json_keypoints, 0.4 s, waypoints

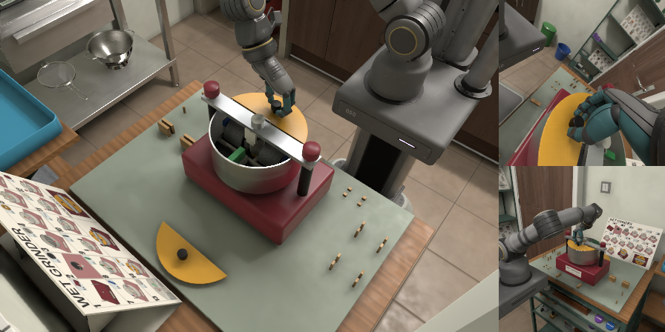R 396 -122 238, -6 -10 -99, 19 98 -11, 20, tips 13 21 105, 20 54 106, 5 54 105. Base. Camera 883 211 828, -45 -38 -81, -64 76 0
{"arm": {"points": [403.4, -109.8, 357.6, 392.6, -141.0, 240.5, 400.2, -102.1, 236.2], "thumb": [13.2, 21.5, 104.5], "index": [20.0, 53.5, 105.5], "middle": [4.7, 54.3, 105.1]}, "base": [0.0, 0.0, 0.000]}

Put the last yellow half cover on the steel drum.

{"arm": {"points": [403.5, -109.8, 357.6, 391.1, -148.2, 241.3, 401.7, -94.8, 235.4], "thumb": [13.1, 15.7, 104.5], "index": [20.0, 63.2, 105.6], "middle": [4.7, 62.8, 105.1]}}
